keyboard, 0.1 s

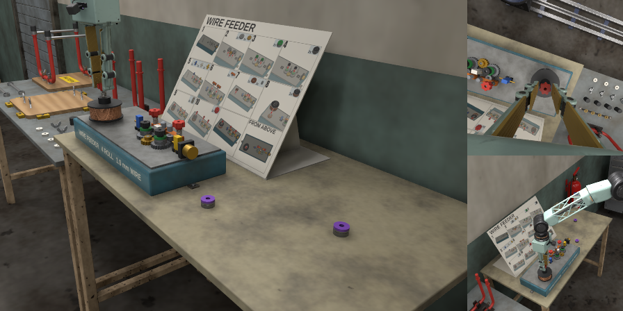R -376 297 1279, 0 100 0, -75 0 66, 38. Base. Camera 1308, 0 38 92, 100 -1 0

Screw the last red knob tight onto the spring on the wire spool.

> q9
